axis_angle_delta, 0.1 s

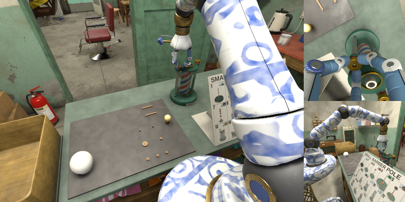R 564 -282 227, -1 0 -100, 30 -95 0, 18, tips 0 -17 146, 17 5 145, -13 12 146. Base. Camera 103 212 589, 61 -44 -66, -59 -80 -1

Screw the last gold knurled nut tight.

position: -0.1 0.0 0.2; rotation: -0.02 -0.01 -1.00 15.7; gripper: 0.3; thumb: 0.0 1.2 -0.6; index: -1.9 -0.2 -0.8; middle: 1.2 -1.7 -1.0
base: 0.0 0.0 0.0
